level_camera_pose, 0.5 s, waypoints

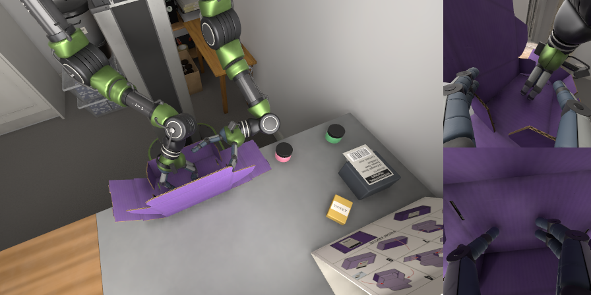R -197 731 348, 13 97 -21, 91 -4 41, 60, tips 0 -39 146, 12 38 146, -12 37 147. L -88 650 389, -64 10 -76, -77 -4 64, 126, tips 0 72 146, 12 -70 147, -12 -73 146. Base. Camera 753, -7 83 56, 100 8 0
R451683337513597479591496541060t500500500i500500500m500500500 L478663347436510424423496564126t500500500i500500500m500500500 B500500500

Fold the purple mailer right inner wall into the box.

R450685337515597480591494541059t500501501i500500501m500501500 L476666353433502426426509567106t500487503i500511502m500512503
